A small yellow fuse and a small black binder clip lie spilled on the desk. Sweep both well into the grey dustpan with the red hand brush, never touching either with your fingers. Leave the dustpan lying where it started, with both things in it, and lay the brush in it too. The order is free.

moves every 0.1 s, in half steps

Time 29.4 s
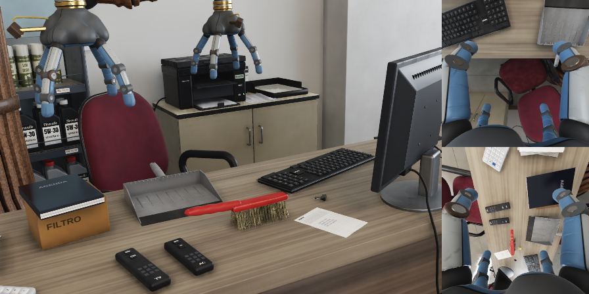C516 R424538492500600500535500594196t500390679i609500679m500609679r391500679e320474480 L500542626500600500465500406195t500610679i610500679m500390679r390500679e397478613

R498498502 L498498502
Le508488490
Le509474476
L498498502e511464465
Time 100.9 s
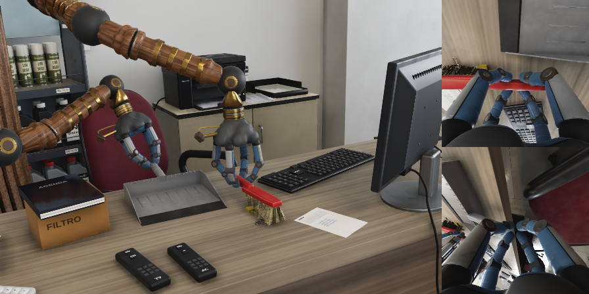C516 R434616621541588475540507592014t500483679i516500679m500517679r483500679e342580560 L505614564503600495407505536030t500525677i524501678m499476677r476500677e407502583

L468496474505528503500t499488494i483489491m511517491r513510493
L475498478503536504500t499489494i485489491m511515492r512510494
L482498481500544502500t499489494r511510494
L489498488500548500500t499487493i483489490m511517491r514510493e509502504
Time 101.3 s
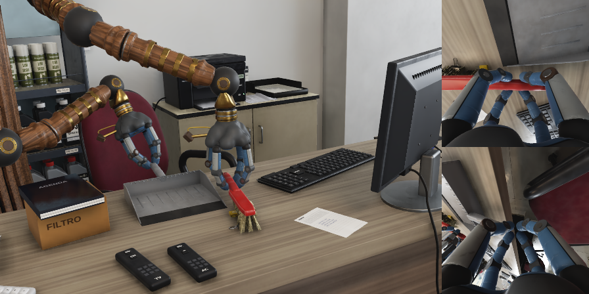C516 R434616621541588475540507592014t500483679i516500679m500517679r483500679e342580560 L499614559501600497420503560030t500526678i524501677m499476677r475500677e403503581

L494498491500548500500t499489494i485489492m511515492r512510494e514500507
L497498495500542502500t499488493i484489491
L496500499500530502500t499489494i486489492r511510494
L496500501500518500500t499489494
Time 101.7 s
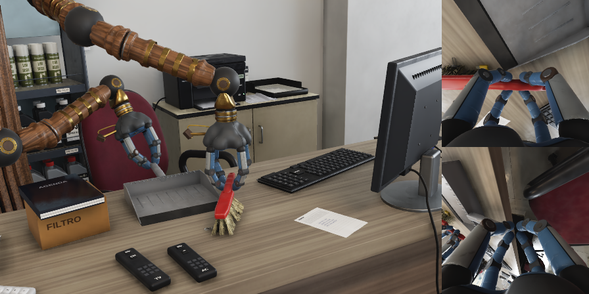C516 R434616621541588476540507592014t500483679i516500679m500517679r483500679e342580560 L499614558500600497440503580030t500525677i524501677m499476677r475500677e404503581

L496498501500508500500t499488493i484489491r513510493
Lt498486493i482489490m512518490r515510492
Lt498488493i484488490m512516491r513511493
Lt498486493i482488490m512518490r515511492
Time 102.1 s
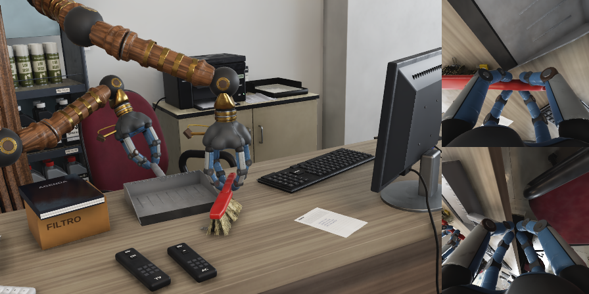C516 R434616621541588476540507592014t500483679i516500679m500517679r483500679e342580560 L498614557500600496445503583030t500525677i524501677m499476677r476500677e404503581

L496500501500508500500t498484491i478489487m512522488r519511490
L494500499500520500500t498484491
L492498500502532500500t498484491i478488487
L490498500502544500500t498485492i481488489m513519489r516511491e505502503
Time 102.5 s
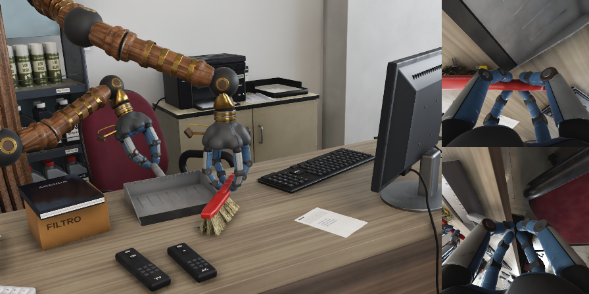C516 R434616621541588475540507592014t500483679i516500679m500517679r483500679e342580560 L498614557500600496457503590030t500525677i524501677m499476677r476500677e403503581

L486498503500548502500t498484491i479488487m513521488r518511490e503498504
L483498506500546502500t498486492i482488489m513518490r515512492
L480498510502540500500t498489494i486489492m511514493r511510494
L478496513502536500500t498489494
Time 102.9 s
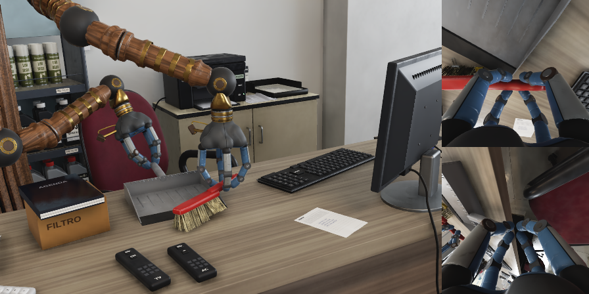C516 R434616621541588476540507592014t500483679i516500679m500517679r483500679e342580560 L495614558498600497486503599030t500525677i524501677m499476677r476500677e400502579

L477492517500532500500t498487493i483489491m512517491r514510493e492496491
Rr501499500 L478492521500530502500t498485492i481489489m512519489r517510491e491492494
L476494525502528502500t498483491i478489487m512522487r519510489e486492493
L477496527502524500500t498486492i482489489m512518489r516511491e484498491
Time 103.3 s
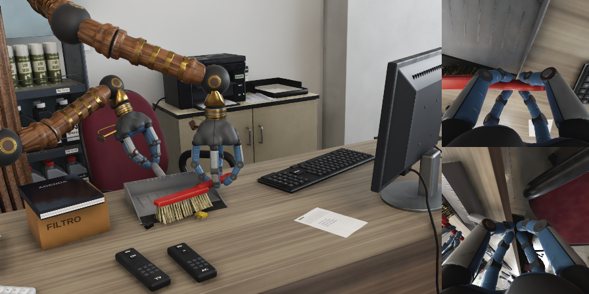C516 R434616621541588475540507592014t500483679i516500679m500517679r483501679e342580560 L490612563498600497513503599030t500525677i524501677m499476677r476500677e396500576

L475496529502522500500t498488493i484488491m512516491r513511493e484500491
L474500532502520502500t498488494i485489492m512515492r512510494
L476502533500518502500t498486492i482489490m512518490r515510492
L477502535500516500500t498484491i480489488m512520488r518510490
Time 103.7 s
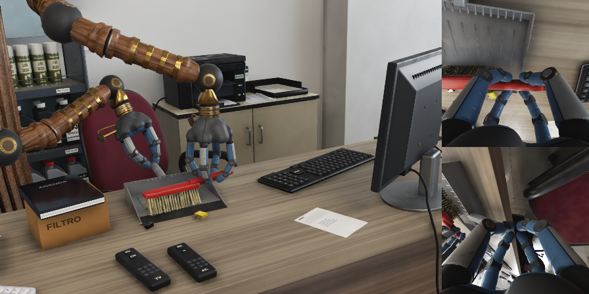C516 R434616621541588476540507592014t500483679i516500679m500517679r483501679e342580560 L485612569497600497528503596030t500525677i524501677m499476677r475499677e391499574

Rr501498499 L477502539502514500500t498484491i478489487m512522488r519511490
L476500542502514500500t498485492i481489489m512519489r516511491
L477494539502510500500t498484491i479489488m512521488r519511490
L482484534500506500500t498486492i482488490m513518490r516511492e495488495
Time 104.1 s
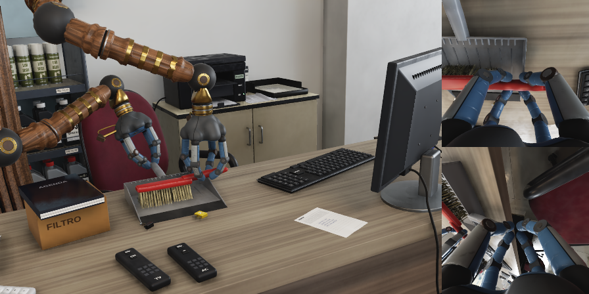C516 R434616621541588476540507592014t500483679i516500679m500517679r484500679e342580560 L480612578497600498538503593029t500525677i523501677m499476677r476499677e387499572

L491474516t498488493i485488491m512516491r513511493e501482496
Rr500499500 L501470494t498488494i484489491m511516491e506484499
L505474485t498487493i481489489m511519489r515511492
Lt498485492i479489487m511522487r517511490
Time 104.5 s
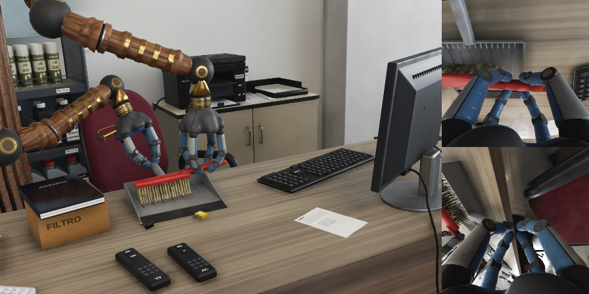C516 R434616621541588475540507592014t500483679i516500679m500517679r484500678e342580560 L480607578498600498539503592030t500525677i524501678m499475677r476499676e386495570

L500494500t498487493i481489489m511519489r515512492
L498494502500500502500t498485492i479489487m511521488r517512491
Lt498485491i478488486m511523486r518512490
Rr499499501 Lt498485491
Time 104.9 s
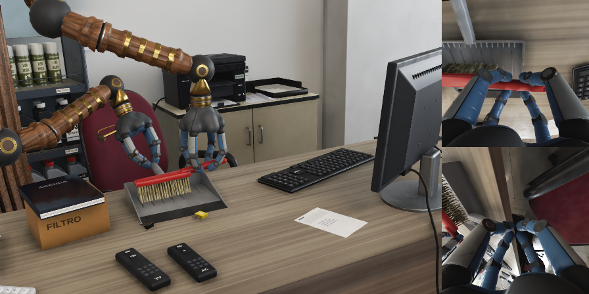C516 R434616621541588475540507592014t500483679i516500679m500517679r484500678e342580560 L480607578498600499539502592030t500524677i524501678m499475677r476499676e386495570

L504494489t498485492m512523487
L510486469498500502500t498485492r518513490
L516482446496504501500t498485492
L517482421493512497500t498485492m512523486e517492505
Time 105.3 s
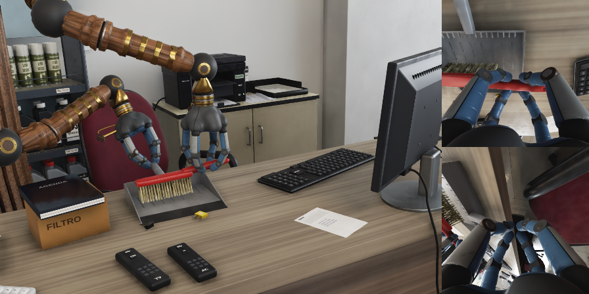C516 R434616621541588475540507592014t500483679i516500679m500517679r483499679e342580560 L483605571497600498540503592029t500524676i524501677m499476678r476499676e387495571

L516486405489518496500t498485492e513496505
Rr500500499 L512488400487522495500t498485492i478487486e513498505
L510490400485524495500t498485492r518514490e520500508
L510490396483524495500t498485492e525500511
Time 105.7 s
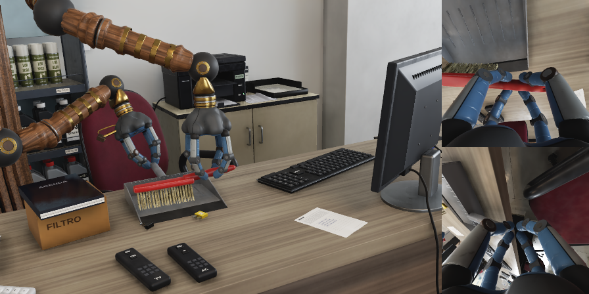C516 R434616621541588476540507592014t500483679i516500679m500517679r483500679e342580560 L485603552500600491552507585029t500524676i524501677m499476677r476499676e389494571

L508492396485526497500t498485492m513523486e530506516
Rr500500501 L503496395485528497500t498485492e535512520
L500500396487530496500t498485492i478486486e542516524
L496502399487532498500t498485492e547520533
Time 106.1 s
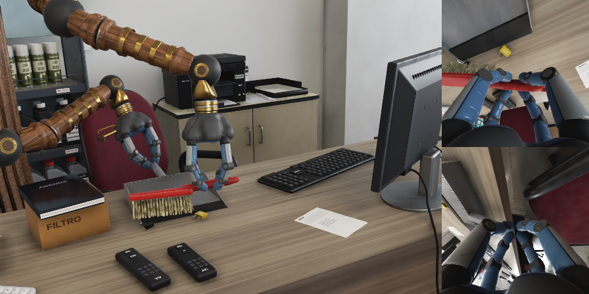C516 R434616621541588476540507592014t500483679i516500679m500517679r483500679e342580560 L486602525500598481571513569029t500524677i524501677m499476677r476499676e395496574

L493512414487528498500t498485492e555528538
L494528442492518500500t498485492e554538546
L496534478496510501500t498485492e545536542
L500528510498504500500t498485492m514523486e525524524
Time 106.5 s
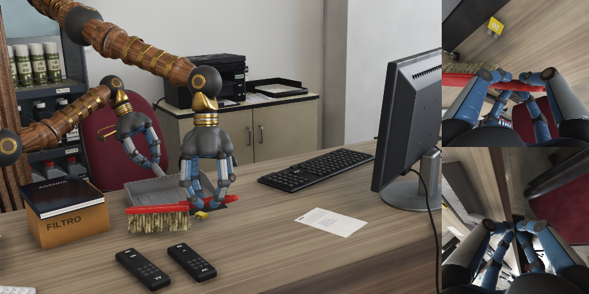C516 R434616621541588476540507592014t500483679i516500679m500517679r483500679e342580560 L485608512497597478581515557029t500524677i524501677m499476678r476499676e404503581

L510516529500498500500t498485492e518512517
L522504538500494502500t498485492
L533498542500490502500t498485492
L537498544500488500500t498485492
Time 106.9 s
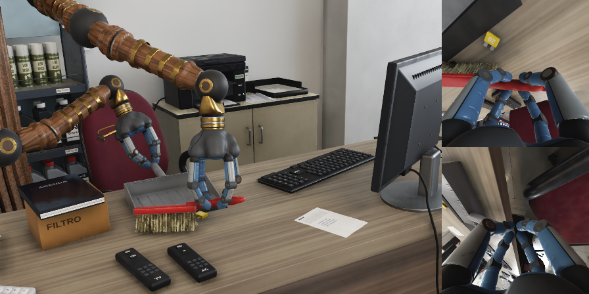C516 R434616621541588476540507592014t500483679i516500679m500517679r483500679e342580560 L490610518498598478578515560029t500524677i524501677m499476677r476499676e407504583

Rr500500499 L539498543500486500500t498485492
L538498545500484502500t498485492
L535500544500478502500t498485492
L532500536501468504500t498485492
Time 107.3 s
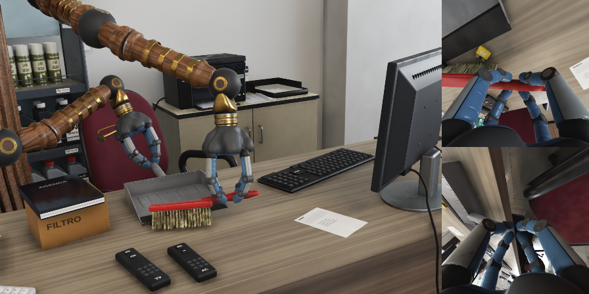C516 R434616621541588476540507592014t500483679i516500679m500517679r483500678e342580560 L499611527500598478570515570029t500525677i524501677m499476677r476499676e411505587

L528500527501462504500t498485492
L520500518499460504500t498485492
L510498510499462506500t498485492e520502520
L506496509499470504500t498485492e521500514
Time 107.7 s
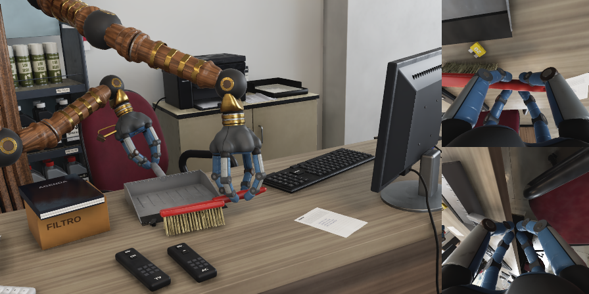C516 R434616621541588476540507592014t500483679i516500679m500517679r483500678e342580560 L505612531503598479546517587029t500524677i524501677m500476677r476499676e415505590

L503496505498482502500t498485492
L499496504t498485492
Lt498485492
Lt498485492m513523485
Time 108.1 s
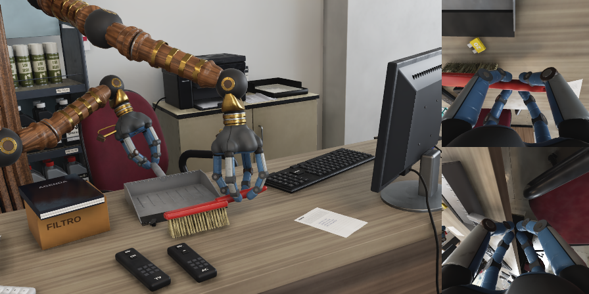C516 R434616621541588476540507592014t500483679i516500679m500517679r483500678e342580560 L506612532504598479538518591029t500524677i524501677m500476677r476499676e415505590

Lt498485492
Lt498485492
L495496503t498485492
Lt498485492
L495494503t498485492
Lt498485492
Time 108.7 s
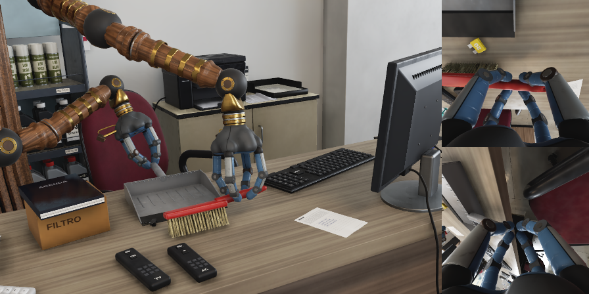C516 R434616621541588476540507592014t500483679i516500679m500517679r483500678e342580560 L506612532504598479539518591029t500524677i524501677m500476677r476499676e414505589

L496496503t498485492
Lt498485492
L497498507500500502500t498485492
L496502523505500505500t498485492
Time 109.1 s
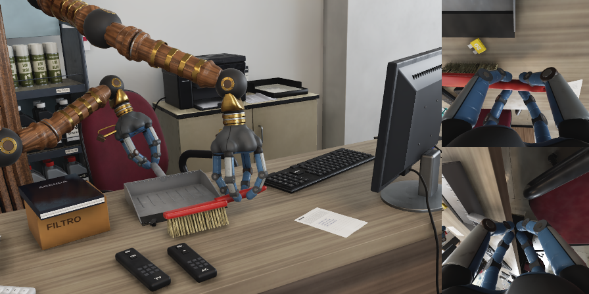C516 R434616621541588476540507592014t500483679i516500679m500517679r483500678e342580560 L505612532504598479538518591029t500524677i524501677m500476677r476499676e414505589

L493508544509500506500t498485492
L482506573516500509500t498485492
L469500592520500510500t498485492
L463494599518500509500t498485492e468490472
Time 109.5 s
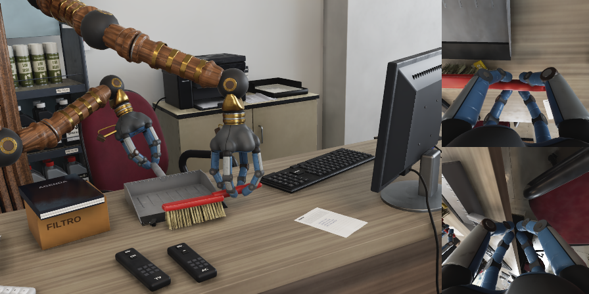C516 R434616621541588475540507592014t500483679i516500679m500517679r483500678e342580560 L503614547499600490537510592029t500525677i524501677m499476677r476499676e411505587

L458490596515500505500t498485492e460484465
L455490599511500504500t498485491m514523486e459488467
L452498606t498485491e458492472
L454502605t498485491e465496478
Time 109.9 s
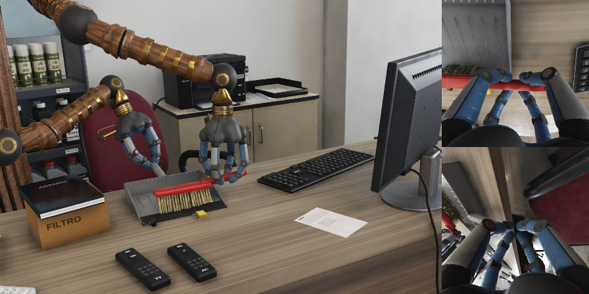C516 R434616621541588475540507592014t500483679i516500679m500517679r483500678e342580560 L495612566497600496537505593029t500525677i524501677m499476677r476499676e400501578

L457502592t498485492e477500486
L467498570t498485492e486500493
L478498545t498485492
L488488521t498485492
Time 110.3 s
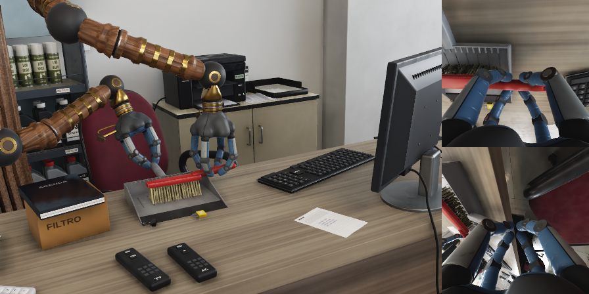C516 R434616621541588475540507592014t500483679i516500679m500517679r483500678e342580560 L487612585496600497537504593029t500525677i524501677m499476677r476499676e394500575

L495476503t498486493i481487489m513520489r516512492
L500468488502500502500t498489495i484489491m511517491r512511494
L500472478t498488494i482489490m511519489r515511493
L500480478t498490495i485489492m510516491r511510495
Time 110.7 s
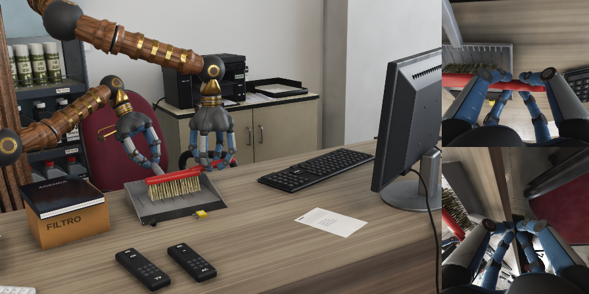C516 R434616621541588475540507592014t500483679i516500679m500517679r483500678e342580560 L487607583496600498537503593030t500525677i524501678m499475677r476499677e393498574

Lt498488494i482489490m511519489r514511493
L500494498t498486493i480489488m511521488r516511491
Lt498485492i477489487m511524486r519511490
Lt498485492
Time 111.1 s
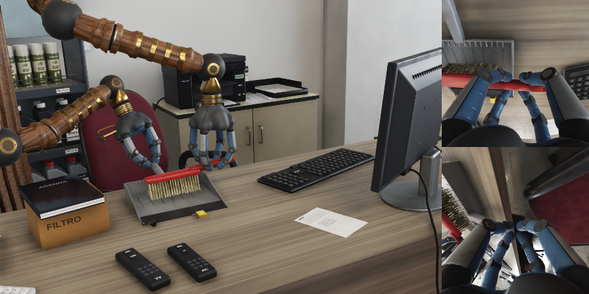C516 R434616621541588476540507592014t500483679i516500679m500517679r483500678e342580560 L487606581496600498537503593029t500524677i524501678m499475677r476499677e392497573

Lt498485492i478489486r518512490
Lt498485492i478488486
L498498500498500502500t498485492
L500500500t498485492m512523486
Lt498485492
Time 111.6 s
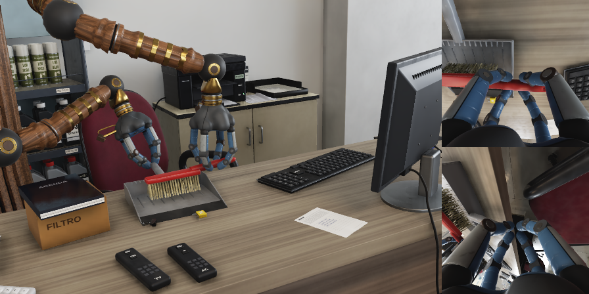C516 R434616621541588476540507592014t500483679i516500679m500517679r483500678e342580560 L487606581496600498537503593029t500524677i524501678m499476677r476499677e393497574

Lt498485492r518513490
Lt498485492
Lt498485492i478487486
L499496496498488502500t498485492e513494505
L500494490498472502500t498485492
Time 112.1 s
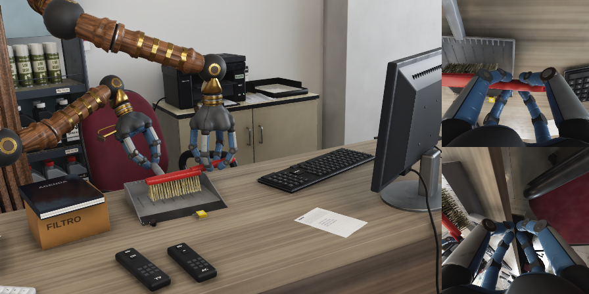C516 R434616621541588476540507592014t500483679i516500679m500517679r483500678e342580560 L487606580496600497531504595029t500524677i524501678m499476677r476499677e393497574

L498492480499456504500t498485492m513523486r518514490
L494492473499446504500t498485492e507492503
L492492469496442503500t498485492e502490500
L487494468496442503500t498485492i478486486e495488497
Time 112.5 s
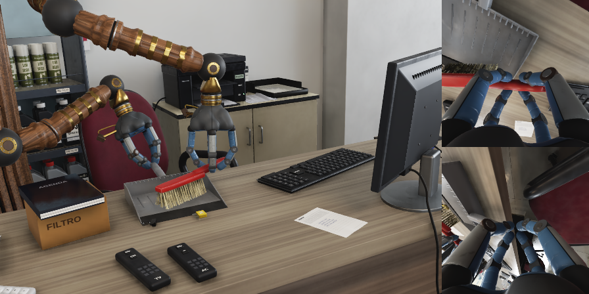C516 R434616621541588475540507592014t500483679i516500679m500517679r483500678e342580560 L486605574495600495490505599029t500524677i524501678m499476677r476499677e393495573

L487496466496442503500t498485492e497490496
L488498462496442503500t498485492m513524485e495492497
L489498457496440501500t498485492e493492495
L486498452494440501500t498485492m514524485e489494494
